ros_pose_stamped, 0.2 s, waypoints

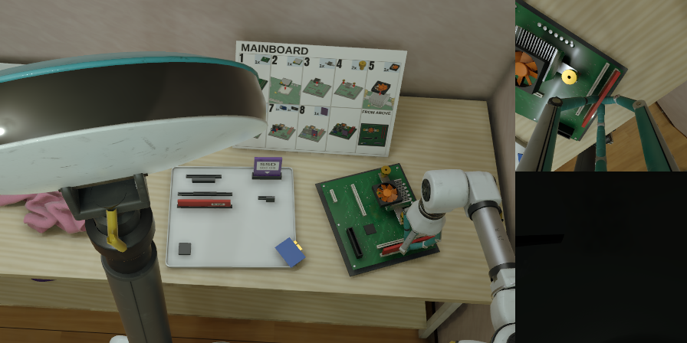R 500 -456 53, -1 0 -100, -89 -46 1, 1, tips 0 -11 199, 3 3 199, -5 3 198. Base. Camera -144 -151 1472, 48 6 -88, 17 -99 3
pose: {position: {x: 0.4998, y: -0.4561, z: 0.0534}, orientation: {x: 0.853, y: -0.521, z: -0.004, w: 0.005}}
gripper: {position: 0.0012}
thumb: {thumb_x: 0.0000, thumb_y: -0.0111, thumb_z: 0.1987}
index: {index_x: 0.0032, index_y: 0.0028, index_z: 0.1986}
middle: {middle_x: -0.0049, middle_y: 0.0027, middle_z: 0.1980}
base: {forward: 0.0000, left: 0.0000, turn_left: 0.000}

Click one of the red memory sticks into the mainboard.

pose: {position: {x: 0.4995, y: -0.4566, z: 0.0492}, orientation: {x: 0.853, y: -0.522, z: -0.004, w: 0.005}}
gripper: {position: 0.0250}
thumb: {thumb_x: 0.0010, thumb_y: 0.0118, thumb_z: 0.1896}
index: {index_x: -0.0168, index_y: -0.0172, index_z: 0.1856}
middle: {middle_x: 0.0141, middle_y: -0.0133, middle_z: 0.1870}
base: {forward: 0.0000, left: -0.0001, turn_left: 0.000}
